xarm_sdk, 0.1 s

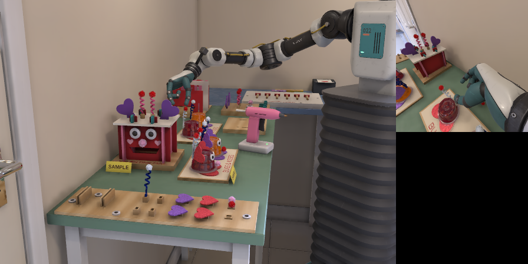R 520 -464 130, 28 56 -78, 94 -34 9, 20, tips 15 23 125, 15 72 126, 6 44 74, -10 40 66, -22 39 59. Base. Camera 1346 811 434, -56 -78 -27, -81 58 0
arm.set_servo_cartesian([520.1, -464.0, 129.6, 173.4, -38.2, 74.2])
arm.set_gripper_position(180)
arm.move_thumb(14.9, 22.7, 124.8)
arm.move_index(15.1, 72.2, 125.8)
arm.move_middle(5.7, 43.8, 73.7)
arm.move_ring(-10.2, 40.4, 66.2)
arm.move_little(-21.7, 39.0, 59.3)
base.move(0.0, 0.0, 0.0)

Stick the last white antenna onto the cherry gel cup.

arm.set_servo_cartesian([530.6, -520.3, 47.9, 177.9, -32.5, 59.5])
arm.set_gripper_position(92)
arm.move_thumb(15.4, 27.8, 123.8)
arm.move_index(15.5, 64.4, 124.7)
arm.move_middle(5.7, 43.9, 73.8)
arm.move_ring(-10.2, 40.5, 66.2)
arm.move_little(-21.4, 39.0, 59.1)
base.move(-0.1, 0.0, 0.0)
